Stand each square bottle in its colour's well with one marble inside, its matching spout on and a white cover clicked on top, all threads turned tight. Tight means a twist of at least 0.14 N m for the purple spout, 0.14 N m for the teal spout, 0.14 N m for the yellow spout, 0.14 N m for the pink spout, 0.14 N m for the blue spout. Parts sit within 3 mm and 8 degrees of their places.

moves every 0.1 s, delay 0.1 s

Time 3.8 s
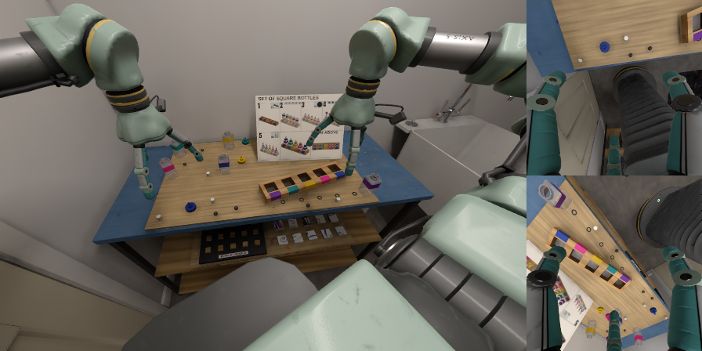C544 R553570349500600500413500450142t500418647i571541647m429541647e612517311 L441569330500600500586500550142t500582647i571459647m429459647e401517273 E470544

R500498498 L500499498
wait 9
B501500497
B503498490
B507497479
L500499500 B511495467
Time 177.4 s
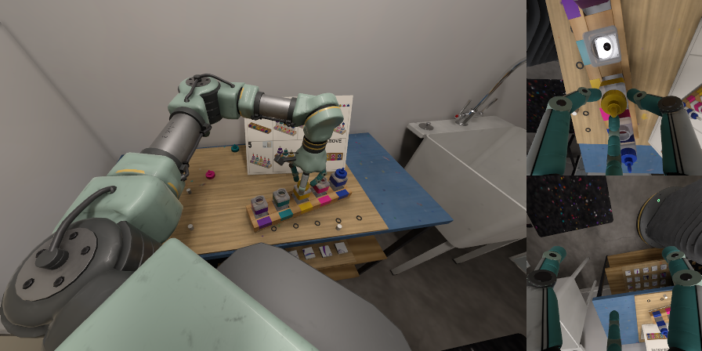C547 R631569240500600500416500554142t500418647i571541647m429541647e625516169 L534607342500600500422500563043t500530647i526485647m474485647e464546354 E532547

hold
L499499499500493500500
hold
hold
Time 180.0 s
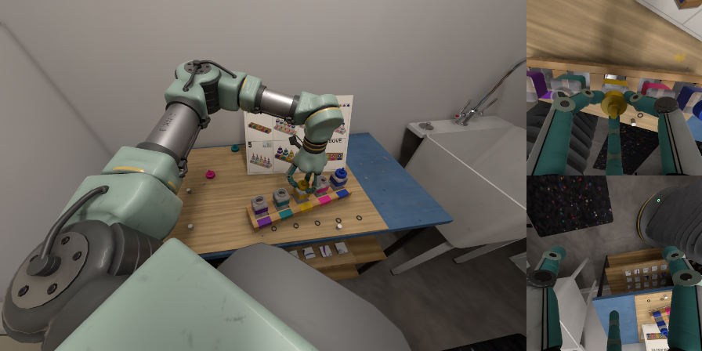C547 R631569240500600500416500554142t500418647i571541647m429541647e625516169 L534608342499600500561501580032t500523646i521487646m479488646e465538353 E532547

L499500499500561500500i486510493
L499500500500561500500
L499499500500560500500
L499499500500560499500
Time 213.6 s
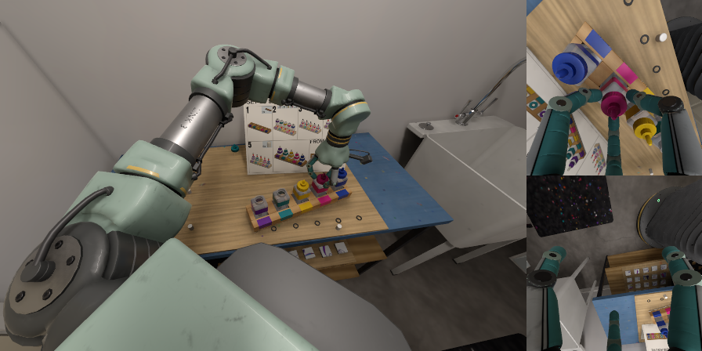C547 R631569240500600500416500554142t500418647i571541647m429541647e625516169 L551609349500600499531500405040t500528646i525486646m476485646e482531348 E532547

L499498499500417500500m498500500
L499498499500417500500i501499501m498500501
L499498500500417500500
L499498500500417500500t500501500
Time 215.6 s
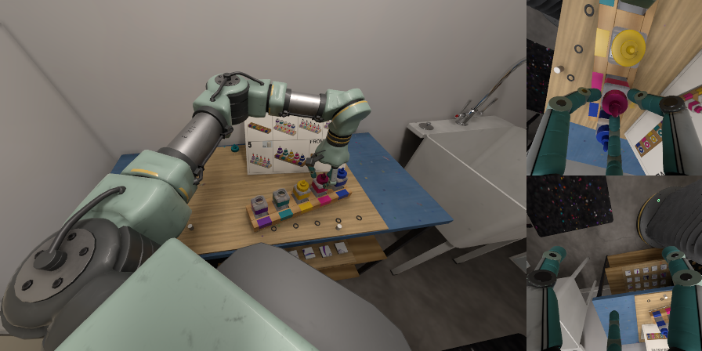C547 R631569240500600500416500554142t500418647i571541647m429541647e625516169 L551608349500600500411500545044t500530646i526485647m474485647e480543351 E532547

L498499499
Lt500496501i495503500m505502500
hold
L498499500500501500500t500495500i495503500m505502500
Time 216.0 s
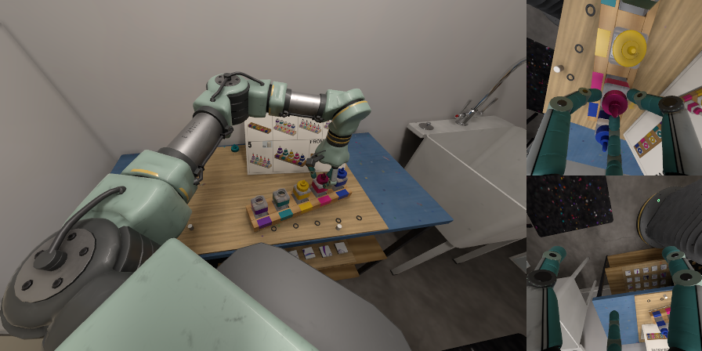C547 R631569240500600500416500554142t500418647i571541647m429541647e625516169 L551608349500600500410500544040t500528647i524486647m476486647e480543351 E532547

L499499500500502500500t500497499i496502499m504502499
L499499500500503500500t500489496i487508494m513508494
L499499499500505500500t500483492i479512488m521513488
L499500499500510500500m521512489
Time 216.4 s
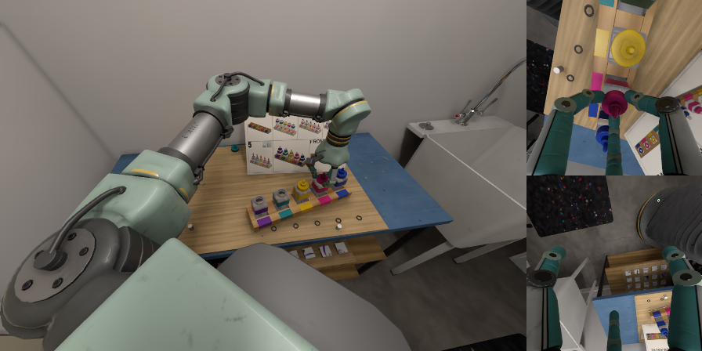C547 R631569240500600500416500554142t500418647i571541647m429541647e625516169 L551608349500600500411500546032t500525646i520488646m479488646e481543351 E532547

L498500499500524500500t500485493i482511490m519511490
L498501499500540499500
L498501500500552499500t500484493i481513489m520512489
L499501500500558499500m521512489
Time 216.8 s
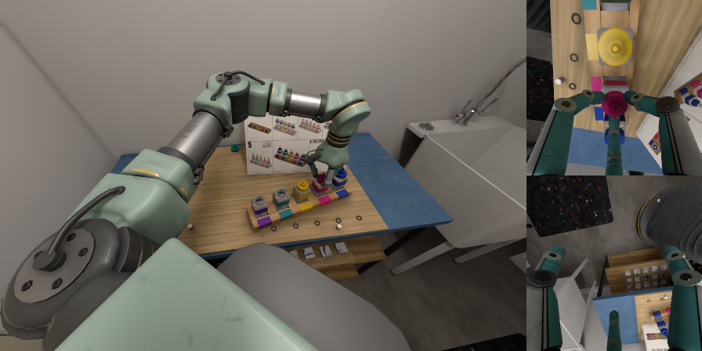C547 R631569240500600500416500554142t500418647i571541647m429541647e625516169 L551609349500600500431500573031t500524646i519488646m479488646e480542351 E532547

L499500500500559500500t500483493i480513489
L499500500500560500500
L499500500500560500500
L499500500500560499500
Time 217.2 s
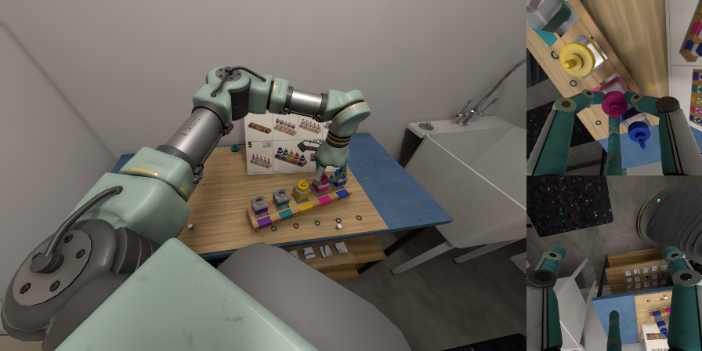C547 R631569240500600500416500554142t500418647i571541647m429541647e625516170 L551609349500600500488500599031t500524646i519488646m480488646e481539350 E532547

L499500499500560499500
L499500499500560499500
L498499499500560500500t500484493i481513489m520512489
L499500499500560500500
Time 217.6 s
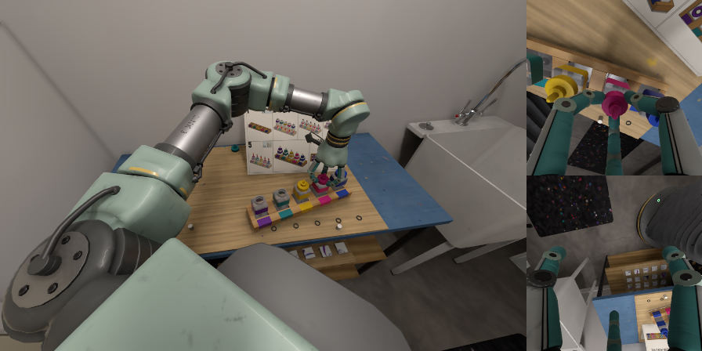C547 R631569240500600500416500554142t500418647i571541647m429541647e625516170 L551609349500600500542500591031t500524646i519488646m480488646e481538350 E532547

L499500499500560500500
L499500500500560500500
L499499499500560500500
L499499499499560500500
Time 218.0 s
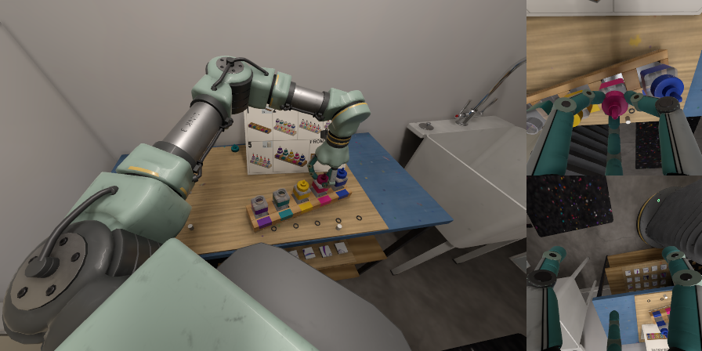C547 R631569240500600500416500554142t500418647i571541647m429541647e625516169 L551609349500600500588500547031t500524646i520488646m480488646e482535349 E532547

L499500499499560499500
L499500499499561499500
L498500499500561499500
L498500499500561500500
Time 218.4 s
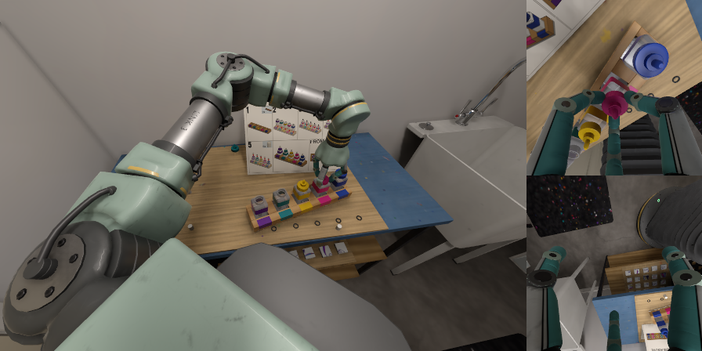C547 R631569240500600500416500554142t500418647i571541647m429541647e625516169 L551609349500600500599500485031t500524646i520488646m480488646e482534349 E532547

L499499499500560500500
L499499499500560500500
L499500499500560500500t500483493i481515489m521512489
L498500499500560500500
